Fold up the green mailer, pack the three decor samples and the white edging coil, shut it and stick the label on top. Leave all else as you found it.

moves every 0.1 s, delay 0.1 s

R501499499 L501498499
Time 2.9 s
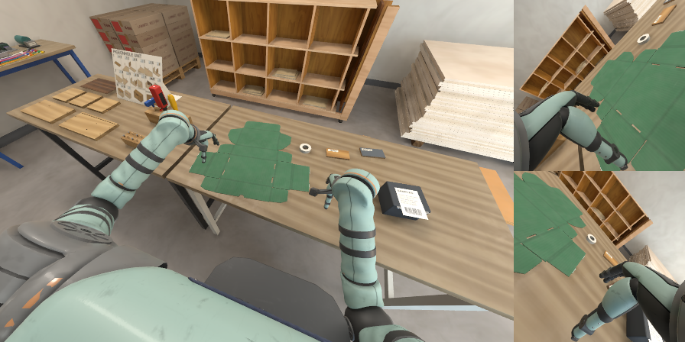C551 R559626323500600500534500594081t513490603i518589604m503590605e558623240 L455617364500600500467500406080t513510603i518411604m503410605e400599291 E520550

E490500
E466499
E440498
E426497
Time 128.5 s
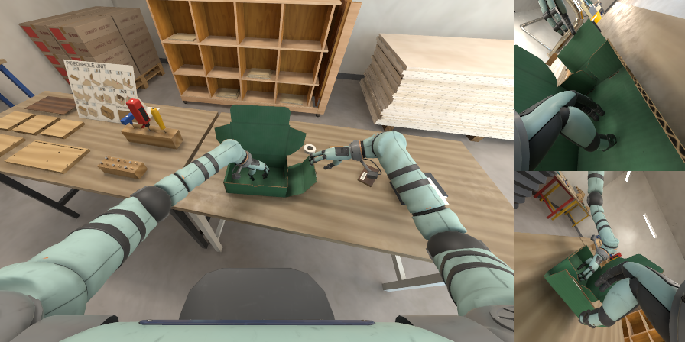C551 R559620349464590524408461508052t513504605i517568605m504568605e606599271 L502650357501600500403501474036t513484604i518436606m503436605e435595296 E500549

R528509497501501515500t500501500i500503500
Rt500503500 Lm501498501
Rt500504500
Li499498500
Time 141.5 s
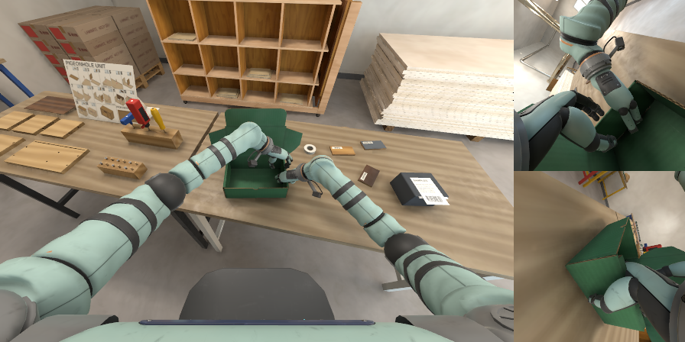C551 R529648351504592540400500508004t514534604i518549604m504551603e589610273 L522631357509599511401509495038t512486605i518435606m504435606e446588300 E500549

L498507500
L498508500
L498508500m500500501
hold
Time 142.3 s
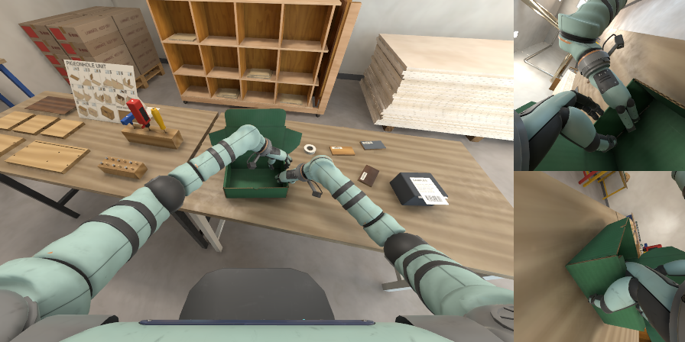C551 R529648352504592540400501508004t513534604i515550604m504551603e589610274 L522632357511599511401512494040t512486605i517434605m503433604e445589300 E500549

Rt508519491i501491497m500496499 L495514500i501502500m500503502
Rt508518492 Lm500504502
Rt507517493i500491497 Lm500507501
Rt507516493i500491497m500496498 Li501504501
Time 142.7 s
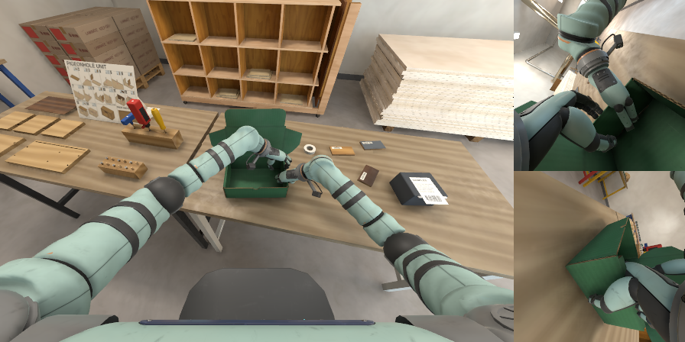C551 R529648352504591540400501509005t514534604i517550604m504552604e589610274 L522632357512599512401513495041t512486605i517433605m503430606e445590300 E500549

Ri500492497 Li501505501m500509500
Rt507516493 L496513500
Rt507515493m500497499 L496513500i501505501m501510499
Li501505501m501511499
Rt507515494 Li501506502
L496512500m500512498
L497509500i501506501m500512498
L498504500m500513497
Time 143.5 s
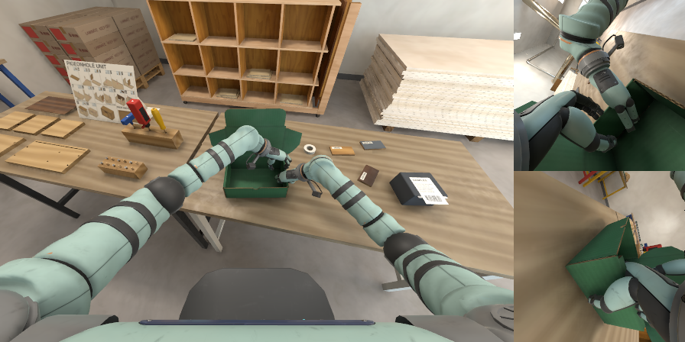C551 R529648352504591540400501509005t514534604i517550604m504552604e589610274 L522632357512599511401513494040t512486605i517434606m503432607e445590300 E500549

L498500500
L498496500m501512497
Lm501511497
L496499499i500502499m501507497
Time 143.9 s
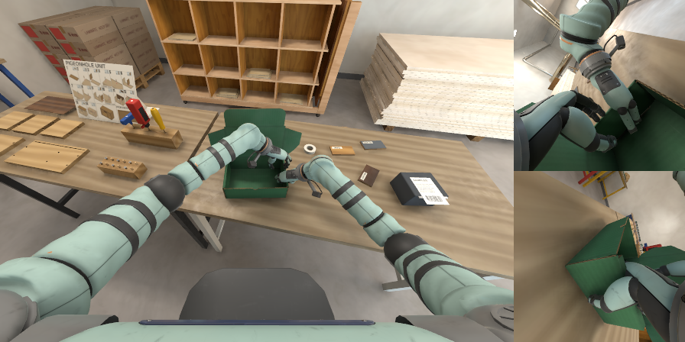C551 R529648351504592540400501509005t514534604i517550604m505552604e589610273 L522631357509599511401510494034t512486605i518437606m504441605e445589300 E500549

L497502499m500495500
L497505499i500502499m499491502
L497507499i500502499
L496509499t500501500
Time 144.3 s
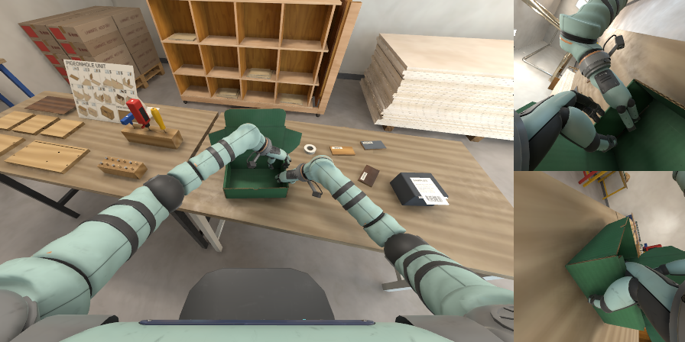C551 R529648351504591540400501509005t514534604i517550604m505552604e589610273 L522631357510599511401510494037t512486605i518435605m504438605e445589300 E500549

L496511500i500503500m500498500
L496513500
L496514500
L496515500i500507501
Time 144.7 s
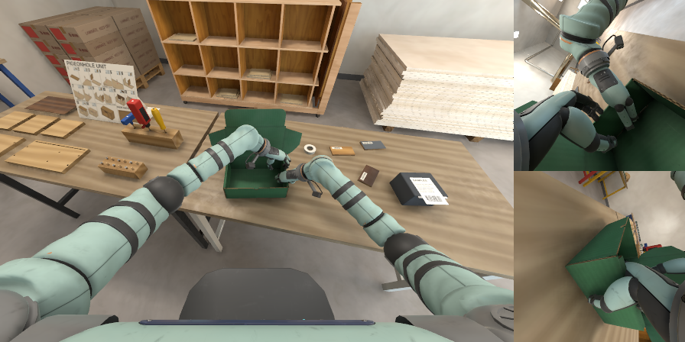C551 R529648352504591540400501509005t514534604i517550604m504552604e589610274 L521632357511599511401512494041t512487605i518430605m503436604e445590300 E500549

L496514500i500510500m500498501
Li500511500m500497502
Li500513500
Lm501497502
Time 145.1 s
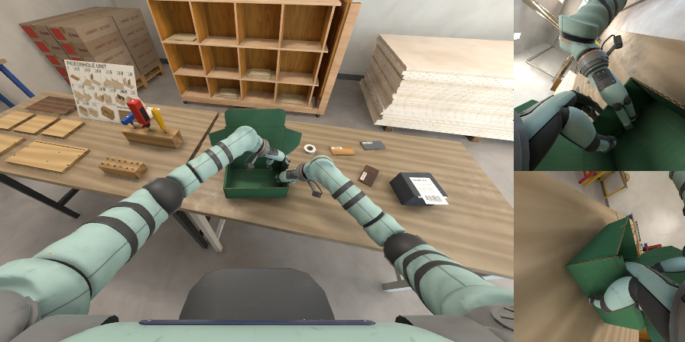C551 R529648352504591540400501509005t514534604i517550604m505552604e589610274 L521632357512599511401513494041t512487605i518429605m503436604e444590300 E500549

Li500515499
Li500516499m501496502
Rt506514494 Li500517499
Li500518498
L497514500m500495502
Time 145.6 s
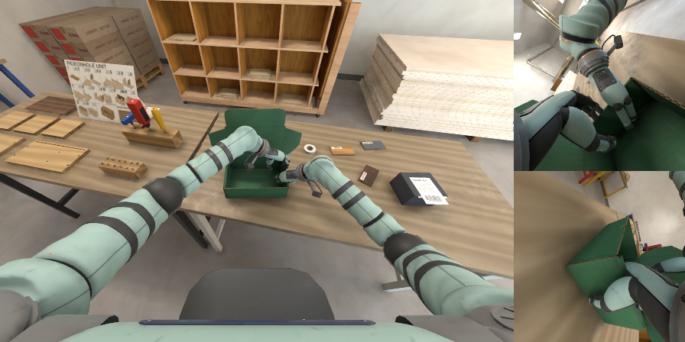C551 R529648352504591540400501509005t514534604i517550604m505552604e589610274 L521632357512599511401513494041t512487605i518430606m503437605e444590300 E500549

L497515500i500519498m500494502
L496517500i500520497
L496518500i500521497m500493502
L496520500m500492502
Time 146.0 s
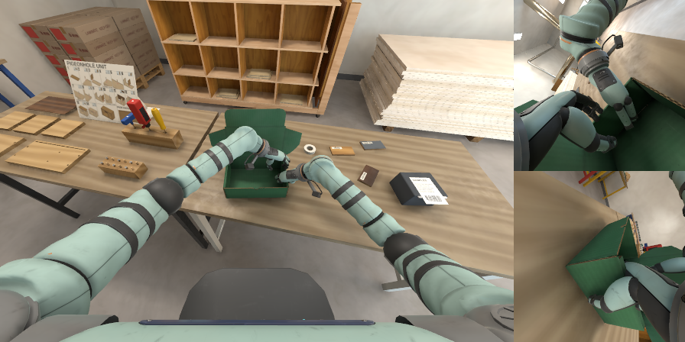C551 R529648352504591540400501509005t513534604i517550604m505552604e589610274 L521633358513598512401514494040t512487605i518430605m503437605e444591300 E500549

Li500522497
Li500523497m501491503
Li500524496m501490503
Li500525496
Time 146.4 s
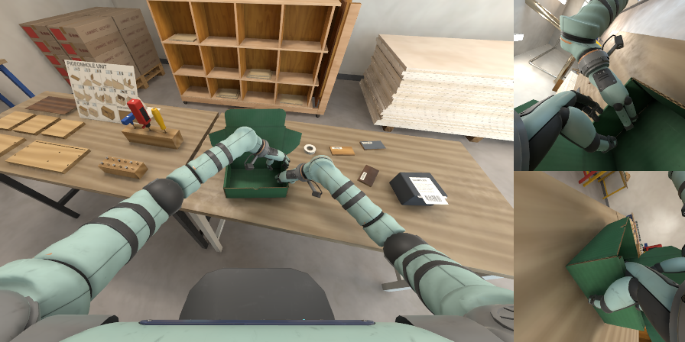C551 R529649352504591540400501509005t513534604i517550604m504552604e589610274 L521633358514598512401515494040t512487605i518430605m504437605e444591300 E500549

Lm500489503
Li499526495
Li499527495m500488503
Li499528494
Lm501487503
R500504500 Li500529494m501486503
R500506500 Li500530493
R501508500 Li499531493m501485503
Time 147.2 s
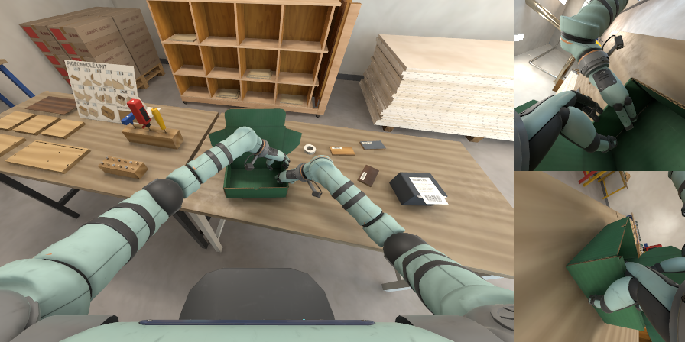C551 R529649352504591540400501509005t513534604i517550604m504552604e589610274 L521633358514598512401515494040t512487605i518430605m503437605e444591300 E500549

R501510500
R501510500t502515494i501493498m499498499 Li499532492m500484503
Li500533491m501484502
Li500534491m501483502
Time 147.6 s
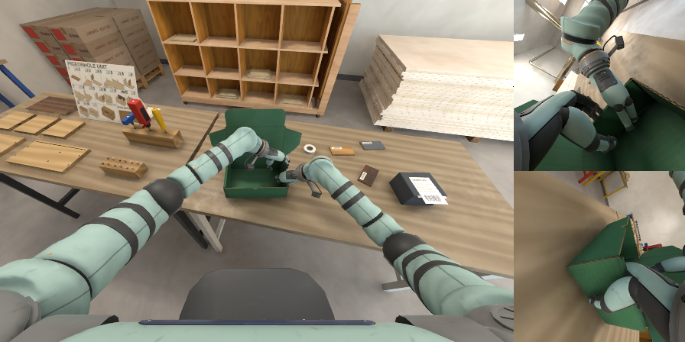C551 R529649353504591540400501509005t512533604i517550604m504552604e589610275 L521633358514598512401515494040t512487605i517430605m503437605e444591301 E500549

hold
hold
Lm501482502
Li500534490
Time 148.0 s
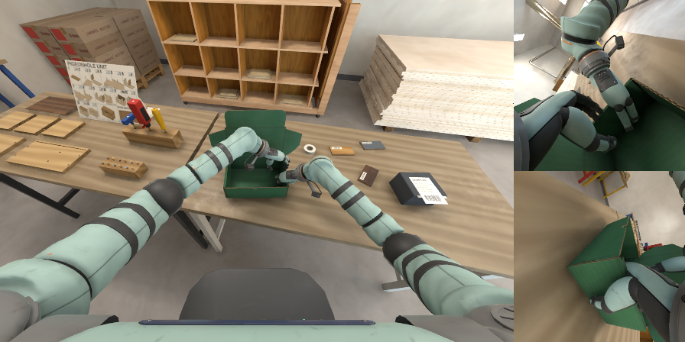C551 R529649352504592540400501509005t511534604i518550604m503552604e589610275 L521633358514598512401515494040t512487605i517430605m503437605e444591301 E500549

R501508501501498501500t502508497i500496499m500499500 L496517502m501481501
R500505501501495501500t500501500i500499500m500499500 L498513502i500535490
R499502501501493501500t500499500i500501500m500501500e499501499 L499508501m501480501
R499500501501493501500t500499500i500502500m500502500 L499504501
